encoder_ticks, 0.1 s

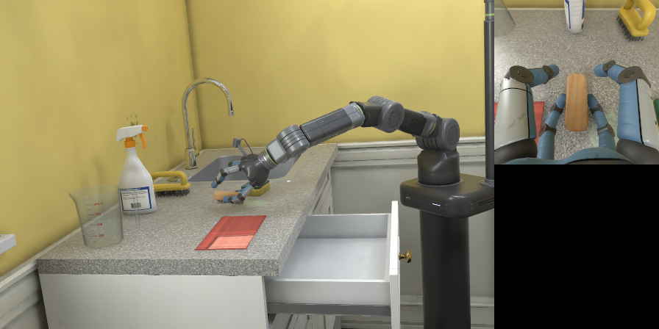R joints -12 63 -16 38 140 -49 28, 836 -70 971, 60 -59 -54, -77 -23 -59, 62, tips 0 -47 147, 47 0 146, 2 31 147, -30 -2 147. Camera 1607 1420 1393, -49 -85 -20, -85 51 -9
1909,2762,1865,2479,3641,1489,2361,62,0,-47,147,47,0,146,2,31,147,-30,-2,147

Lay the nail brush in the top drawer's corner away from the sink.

1891,2689,1887,2552,3633,1520,2325,47,0,-47,147,47,0,146,-7,18,143,-17,7,142
